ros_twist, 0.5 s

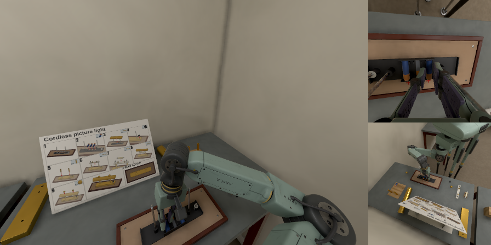R 484 85 54, -9 15 -98, -51 84 17, 17. Base. Camera 248 7 517, 91 7 -41, 8 -100 0

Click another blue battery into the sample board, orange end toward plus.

twist: {linear: {x: 0.000, y: 0.000, z: 0.001}, angular: {x: 0.00, y: 0.00, z: 0.00}}
gripper: {position: 0.006}
cmd_vel: {linear: {x: 0.000, y: 0.000}, angular: {z: 0.000}}
